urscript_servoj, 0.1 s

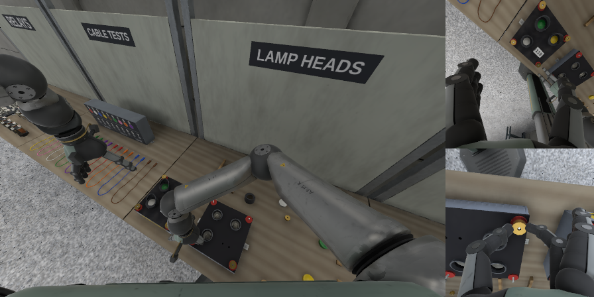R joints 73 -14 -113 92 -72 -17 124, 290 132 82, 0 0 -100, 29 96 0, 18, tips 0 -20 144, 23 88 140, 0 16 145, -23 90 139. L joints 149 63 -142 121 -81 22 -122, 425 382 390, -1 0 -100, 17 -98 0, 126, tips 0 76 145, 23 -74 147, 0 -74 147, -23 -74 147. Torso joints 925. Base. Camera 135 3 802, 69 -1 -73, -1 -100 0
servoj([1.2764, -0.2476, -1.9668, 1.6108, -1.2540, -0.3017, 2.1610]) # right
rq_move(218) # right
set_thumb([0.000, -0.020, 0.144]) # right
set_index([0.023, 0.088, 0.140]) # right
set_middle([0.000, 0.016, 0.145]) # right
set_ring([-0.023, 0.090, 0.139]) # right
servoj([2.5992, 1.0962, -2.4787, 2.1077, -1.4126, 0.3805, -2.1263]) # left
rq_move(0) # left
set_thumb([0.000, 0.076, 0.145]) # left
set_index([0.023, -0.074, 0.147]) # left
set_middle([0.000, -0.074, 0.147]) # left
set_ring([-0.023, -0.074, 0.147]) # left
set_torso([0.925])
set_base([0.000, 0.000, 0.0000])

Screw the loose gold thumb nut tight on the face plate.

servoj([1.2545, -0.2417, -1.9417, 1.6023, -1.2823, -0.3192, 2.3058]) # right
rq_move(248) # right
set_thumb([0.000, 0.009, 0.129]) # right
set_index([0.023, 0.083, 0.143]) # right
set_middle([0.000, -0.025, 0.119]) # right
set_ring([-0.023, 0.087, 0.141]) # right
set_base([0.000, 0.000, -0.0002])
